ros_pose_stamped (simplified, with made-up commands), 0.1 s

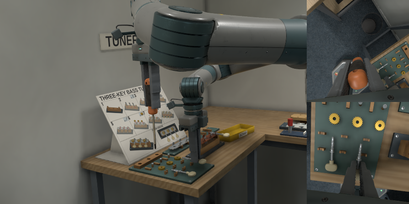R 484 84 44, -1 -1 -100, -14 -99 2, 10. L 503 351 299, -1 0 -100, 80 -59 0, 33. Base. Camera 66 1153 475, 47 -86 -19, -88 -46 -6
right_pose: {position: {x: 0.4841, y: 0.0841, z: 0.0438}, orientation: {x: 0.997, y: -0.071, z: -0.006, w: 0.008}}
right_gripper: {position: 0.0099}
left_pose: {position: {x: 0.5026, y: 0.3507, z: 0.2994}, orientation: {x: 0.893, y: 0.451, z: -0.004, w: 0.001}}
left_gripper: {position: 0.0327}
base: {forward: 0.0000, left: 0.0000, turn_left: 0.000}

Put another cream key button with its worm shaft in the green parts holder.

right_pose: {position: {x: 0.4907, y: 0.0985, z: 0.0217}, orientation: {x: 0.997, y: -0.071, z: 0.000, w: 0.002}}
right_gripper: {position: 0.0000}
left_pose: {position: {x: 0.5026, y: 0.3505, z: 0.2997}, orientation: {x: 0.893, y: 0.451, z: -0.004, w: 0.001}}
left_gripper: {position: 0.0229}
base: {forward: 0.0001, left: -0.0001, turn_left: 0.000}
